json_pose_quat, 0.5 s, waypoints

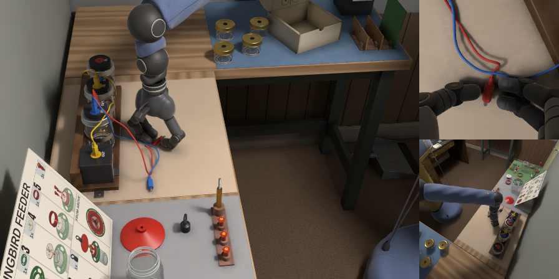R 902 -449 4, 0 0 -100, 54 -84 0, 24, tips 0 -24 159, 15 23 160, -15 23 160. Camera 1262 559 953, -34 -67 -66, -89 45 1
{"arm": {"position": [0.902, -0.449, 0.004], "rotation": [0.002, 0.959, 0.282, 0.000], "gripper": 0.024, "thumb": [0.000, -0.024, 0.159], "index": [0.015, 0.023, 0.160], "middle": [-0.015, 0.023, 0.160]}}

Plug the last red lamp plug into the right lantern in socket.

{"arm": {"position": [0.916, -0.441, 0.004], "rotation": [0.003, 0.959, 0.282, 0.001], "thumb": [0.000, -0.025, 0.158]}}
